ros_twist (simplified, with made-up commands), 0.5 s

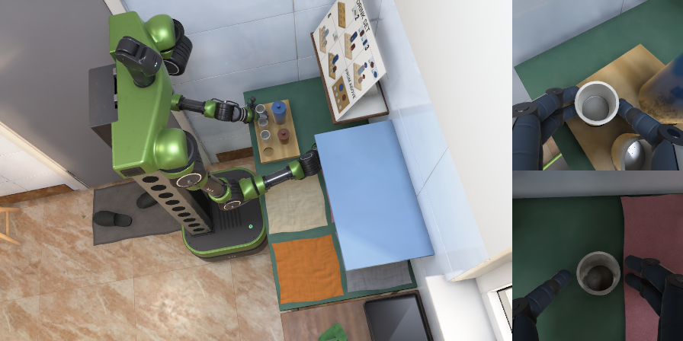R 635 -56 41, 66 6 -74, 10 -100 0, 63, tips 0 -41 145, 12 40 147, -12 40 147. L 338 246 48, 45 52 -73, 75 -67 -2, 39, tips 0 28 145, 12 -28 146, -12 -29 146. Base. Camera 382 -832 1825, -6 40 -91, 98 -16 -13

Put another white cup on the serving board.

right_twist: {linear: {x: 0.000, y: 0.000, z: 0.000}, angular: {x: 0.00, y: 0.00, z: 0.00}}
right_gripper: {position: 0.026}
right_thumb: {thumb_x: 0.000, thumb_y: 0.021, thumb_z: -0.002}
right_index: {index_x: 0.000, index_y: -0.020, index_z: -0.002}
right_middle: {middle_x: 0.000, middle_y: -0.020, middle_z: -0.002}
left_twist: {linear: {x: 0.000, y: 0.001, z: 0.003}, angular: {x: 0.00, y: 0.00, z: 0.00}}
left_gripper: {position: 0.051}
left_thumb: {thumb_x: 0.000, thumb_y: 0.028, thumb_z: 0.003}
left_index: {index_x: 0.000, index_y: -0.024, index_z: 0.002}
left_middle: {middle_x: 0.000, middle_y: -0.026, middle_z: 0.002}
cmd_vel: {linear: {x: 0.000, y: 0.000}, angular: {z: 0.000}}
